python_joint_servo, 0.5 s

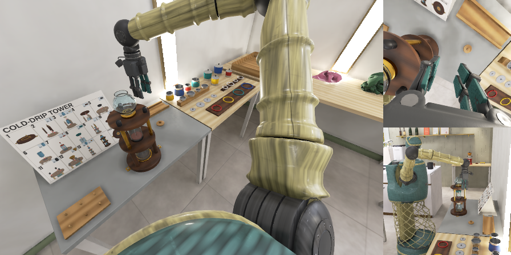R joints 142 40 38 100 -54 -74 15, 736 -277 323, -1 0 -100, 38 -93 0, 43. Torso joints 578. Camera 114 -54 671, 56 -47 -68, -64 -77 0
arm.servo_j([2.472, 0.690, 0.664, 1.753, -0.942, -1.288, 0.265])
arm.gripper.move(0.043)
torso.move(0.578)

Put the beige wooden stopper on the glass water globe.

arm.servo_j([2.331, 0.708, 0.609, 1.706, -1.027, -1.163, 0.222])
arm.gripper.move(0.039)
torso.move(0.576)
